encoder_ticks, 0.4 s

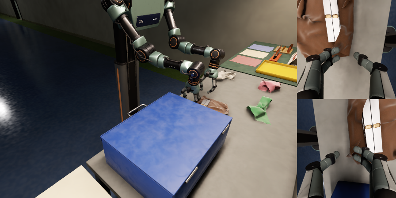R joints 31 -11 59 5 -98 8, 535 -87 885, -17 24 -96, 99 0 -17, 34, tips 0 -26 146, 12 25 146, -12 25 147. L joints 28 -11 65 4 -93 5, 556 89 892, -3 -24 -97, -100 0 3, 34, tips 0 26 146, 12 -25 147, -12 -24 147. Torso joints 849. Base. Camera 936 -924 1458, -56 64 -54, 75 66 0
2397,1925,2716,2110,935,2134,34,0,-26,146,12,25,146,-12,25,147,2366,1922,2784,2097,986,2110,34,0,26,146,12,-25,147,-12,-24,147,849,0,0,2048

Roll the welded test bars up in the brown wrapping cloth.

2353,1937,2749,2118,1025,2225,23,0,-20,145,12,21,146,-12,20,146,2423,1905,2635,2029,1122,2124,34,0,26,146,12,-25,147,-12,-25,147,849,0,0,2048
